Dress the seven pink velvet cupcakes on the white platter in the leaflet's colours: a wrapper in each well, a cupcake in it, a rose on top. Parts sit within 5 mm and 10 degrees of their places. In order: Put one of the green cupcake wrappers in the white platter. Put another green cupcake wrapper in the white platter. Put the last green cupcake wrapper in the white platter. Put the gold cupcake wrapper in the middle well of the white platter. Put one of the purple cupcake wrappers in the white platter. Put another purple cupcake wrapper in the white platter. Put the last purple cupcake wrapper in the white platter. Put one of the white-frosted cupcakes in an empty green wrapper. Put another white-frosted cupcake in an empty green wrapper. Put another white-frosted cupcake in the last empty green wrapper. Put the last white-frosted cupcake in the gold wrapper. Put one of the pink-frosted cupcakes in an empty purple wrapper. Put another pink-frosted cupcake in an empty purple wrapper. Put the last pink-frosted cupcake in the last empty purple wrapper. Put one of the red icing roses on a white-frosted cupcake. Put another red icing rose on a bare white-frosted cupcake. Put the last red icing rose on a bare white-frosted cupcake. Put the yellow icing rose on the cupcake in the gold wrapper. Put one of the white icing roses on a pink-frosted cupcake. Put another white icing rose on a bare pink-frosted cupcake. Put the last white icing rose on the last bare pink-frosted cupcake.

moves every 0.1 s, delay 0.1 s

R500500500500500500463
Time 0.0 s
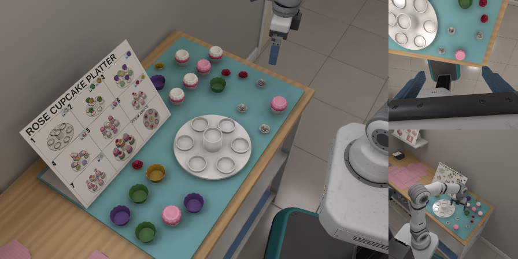C553 R560695471499600500531500595110e621599411

R498502502
R494507505500499500500
R488516510500498500500
R481527516500496500500
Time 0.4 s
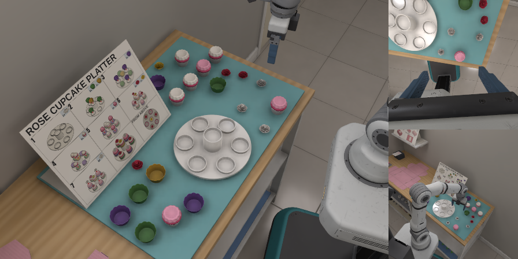C553 R558697473499600500531500595092e620599413

R476535520500493500500
R473539522500491500500
R472539523501490500500
R471539523501490500500
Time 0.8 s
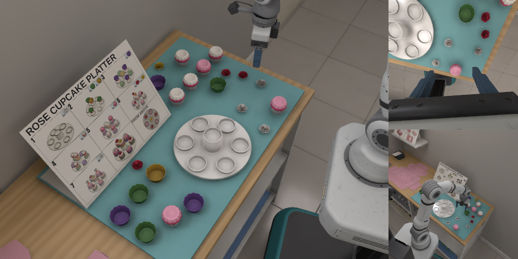C553 R548712481500600500520500598073e607603425

R470539523500489500500
R469538523500489500500
R470538523500489501500
R471539522500490501500
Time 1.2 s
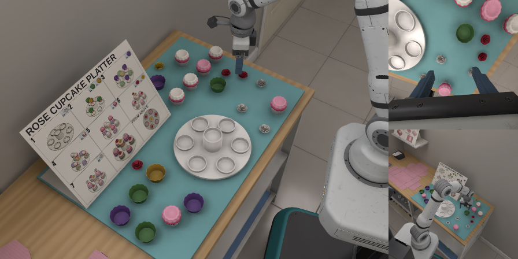C553 R535729491500600500504500600073e590612440

R473540521501491500500
R475541519501493500500
R481534514500495501500
R489523509500497501500
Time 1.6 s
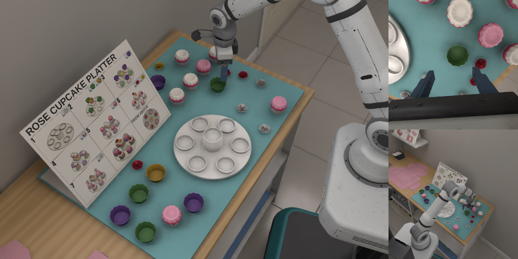C553 R524746500501600500492501600073e577626451

R495512505
hold
hold
hold
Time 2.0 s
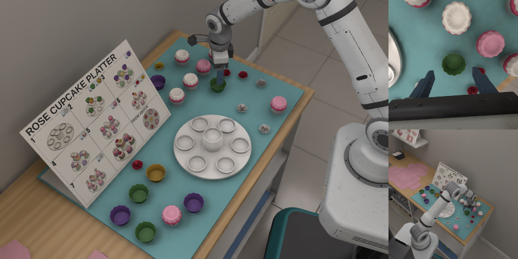C553 R521751502500600500491500600073e573631455

hold
R500501500
R500508500
R500516501500499500500
R500522501
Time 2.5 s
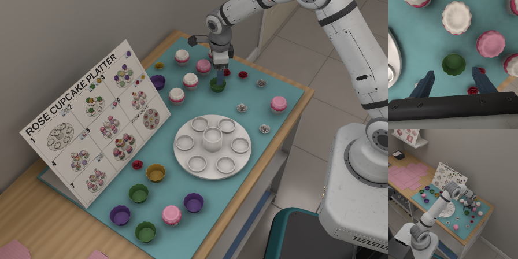C553 R521752502500600500491500600073e572631455

R500523501
R501521500
R501516500500500500481
R501511500
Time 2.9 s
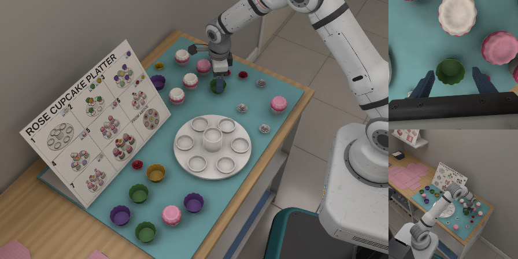C553 R521761502500600500490500599074e569637458

R500511502
R500511503
hold
hold
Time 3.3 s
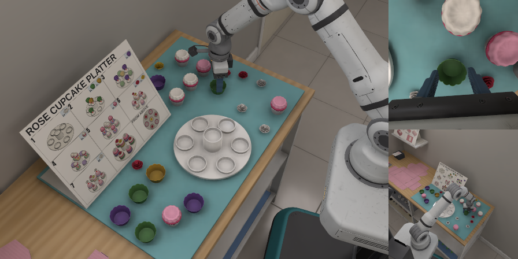C553 R521762501500600497490503599056e569637459

hold
hold
R500505506506500500500
R500498504507500500500
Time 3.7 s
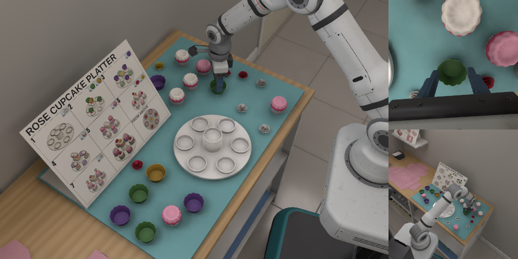C553 R521762501500600497490503599056e569638459

R501488496506501500500
R503478485
R506473472
R507477463
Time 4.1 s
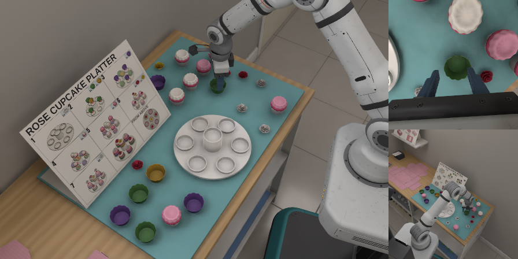C553 R522756497500600503491497600054e571632454

R507484457
R507489453
R507496452
R505503453
